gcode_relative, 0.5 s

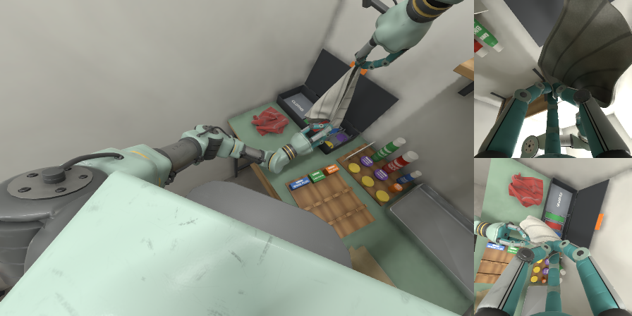R 633 -122 1230, 43 13 -89, 59 -79 17, 0, tips 0 -5 148, 6 3 148, -9 7 148. L 593 -137 1002, 71 -61 34, 65 76 0, 1, tips 0 6 148, 8 -6 148, -8 -5 149. Base. Head 22 60. Camera 88 25 1487, 46 19 -87, 38 -93 0

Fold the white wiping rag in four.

T1 G91 G1 X-3.4 Y-36.9 Z-0.4 A-0.2 B-0.2 C-3.8 S44.9
T2 G91 G1 X-5.1 Y-34.8 Z0.1 A0.0 B0.0 C-3.5 S42.6
M100 (base) -5.4 -4.3 3.8
